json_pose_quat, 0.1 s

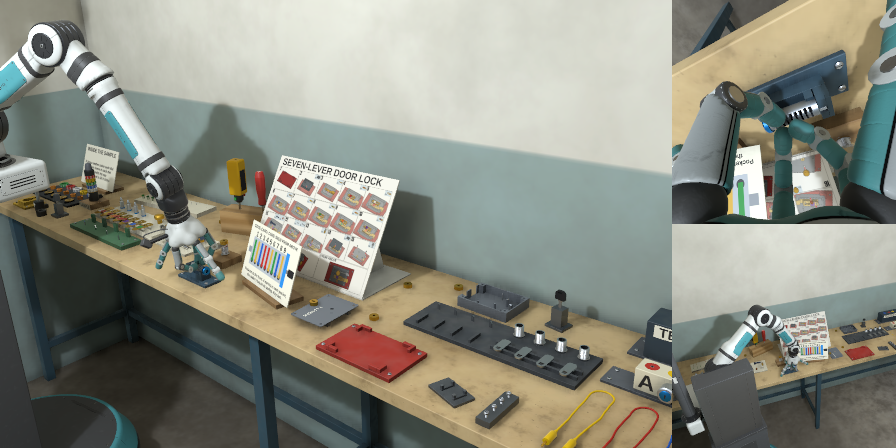R 268 -524 45, 26 -4 -97, 97 4 25, 8, tips 0 -12 132, 107 -35 134, 8 10 133, -8 9 132, -110 -36 132. Base. Camera -876 -1740 750, 77 53 -35, 55 -83 -5
{"arm": {"position": [0.268, -0.524, 0.045], "rotation": [0.108, 0.689, 0.713, 0.074], "gripper": 0.008, "thumb": [0.000, -0.012, 0.132], "index": [0.107, -0.035, 0.134], "middle": [0.008, 0.010, 0.133], "ring": [-0.008, 0.009, 0.132], "little": [-0.110, -0.036, 0.132]}, "base": [0.000, 0.000, 0.000]}

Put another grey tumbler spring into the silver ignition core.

{"arm": {"position": [0.267, -0.529, 0.059], "rotation": [0.108, 0.690, 0.711, 0.075], "thumb": [0.000, -0.012, 0.133], "index": [0.112, -0.037, 0.130], "middle": [0.007, 0.009, 0.133], "ring": [-0.008, 0.010, 0.132], "little": [-0.112, -0.037, 0.130]}}
